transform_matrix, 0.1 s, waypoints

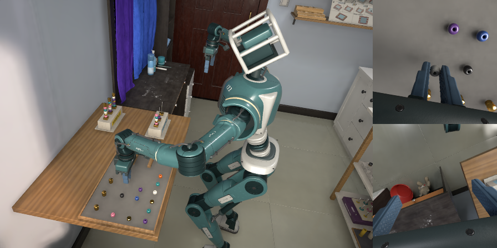R 302 -291 300, 0 0 -100, 0 100 0, 110. L 408 446 49, 0 0 -100, -19 98 0, 16. Base. Camera -13 1121 883, 23 -79 -57, -94 -34 10
right matrix: -1.000 0.000 -0.003 0.302 0.000 1.000 0.004 -0.291 0.003 0.004 -1.000 0.300; gripper: 0.110
left matrix: -0.982 -0.190 -0.004 0.408 -0.190 0.982 0.000 0.446 0.004 0.000 -1.000 0.049; gripper: 0.016
base: 0.000 0.000 0.000

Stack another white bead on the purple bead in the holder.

right matrix: -1.000 0.000 0.000 0.302 0.000 1.000 0.000 -0.291 0.000 0.000 -1.000 0.299
left matrix: -0.982 -0.188 -0.004 0.417 -0.188 0.982 0.000 0.377 0.004 0.000 -1.000 0.081; gripper: 0.012
